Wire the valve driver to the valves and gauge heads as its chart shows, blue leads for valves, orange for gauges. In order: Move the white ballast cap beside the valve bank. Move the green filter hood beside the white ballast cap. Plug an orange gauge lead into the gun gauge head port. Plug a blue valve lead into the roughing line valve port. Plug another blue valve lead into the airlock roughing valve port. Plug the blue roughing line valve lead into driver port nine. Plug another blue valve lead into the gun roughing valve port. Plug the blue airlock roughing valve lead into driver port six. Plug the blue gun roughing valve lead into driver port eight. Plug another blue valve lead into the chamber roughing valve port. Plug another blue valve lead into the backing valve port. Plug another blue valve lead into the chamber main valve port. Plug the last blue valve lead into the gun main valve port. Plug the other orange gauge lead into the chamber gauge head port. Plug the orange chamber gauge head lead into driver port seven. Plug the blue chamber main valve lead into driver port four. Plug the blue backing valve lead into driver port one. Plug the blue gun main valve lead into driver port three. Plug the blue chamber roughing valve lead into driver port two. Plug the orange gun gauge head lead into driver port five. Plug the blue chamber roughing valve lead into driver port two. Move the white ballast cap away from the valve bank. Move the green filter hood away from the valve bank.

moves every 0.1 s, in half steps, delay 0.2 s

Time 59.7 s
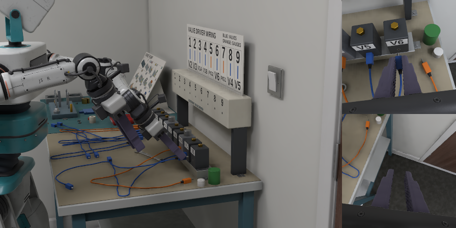C514 R480601584544587523546500411023e380556546 L513637661562576518528500404013e443571717

hold
hold
hold
L502500500498500504500
L504502502497500508500
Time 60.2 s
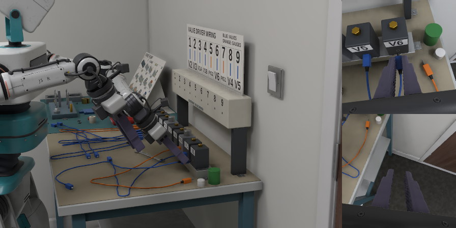C514 R480601584544587523546500411023e380556546 L514637661562576518527500404013e443572717

L506502502497500508500
L508502501
L510500501
L510500503500500500500
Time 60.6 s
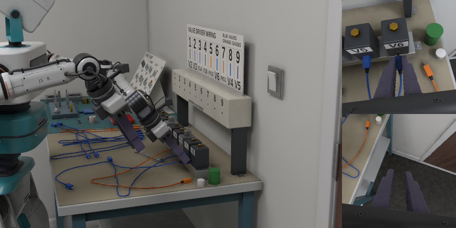C514 R480601584544587523546500411023e380556546 L515638662558579516527500404013e442572717

L512500505
L516500507
L523502509
L523504509
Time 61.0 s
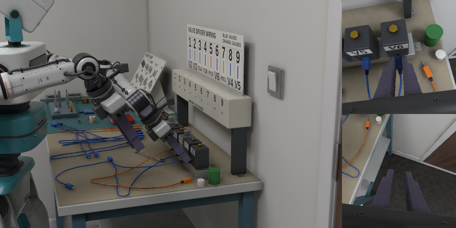C514 R480601584545587523546500411023e380556546 L516637662558580516527500404013e442572716

L523504509
hold
hold
hold
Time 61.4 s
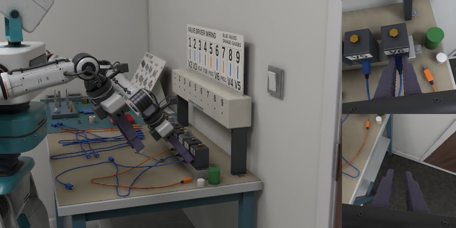C514 R480601584545587523546500411023e380556546 L518637662557580516527500404013e442572715

hold
hold
hold
hold
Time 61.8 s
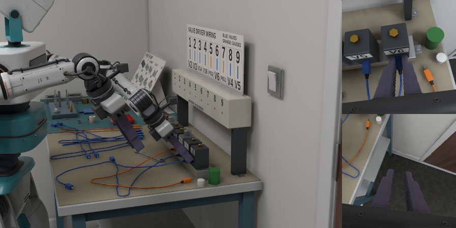C514 R480601584545587523546500411023e380556546 L518637662558580516527500404013e442572715

L506502504
L498502500500500498510
L496502500
hold
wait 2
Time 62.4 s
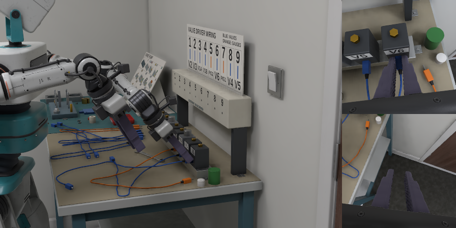C514 R481601584544587523546500411023e380556546 L518637662559579516527500404013e442572716

hold
L498498500
L488480497
R498500504500498500500 L474458498
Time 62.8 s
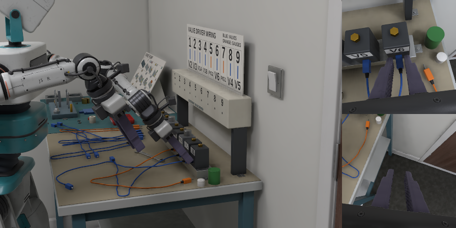C514 R480601584544587523546500411023e380556546 L517637662558580516527500404023e442572717

R493504522500492498500 L455440511502500498500e514458537
R489508547502484498500 L442430530502498496500
R483514573504476496500 L437434550502498496500
R478516592504468494500 L438446564502498498500
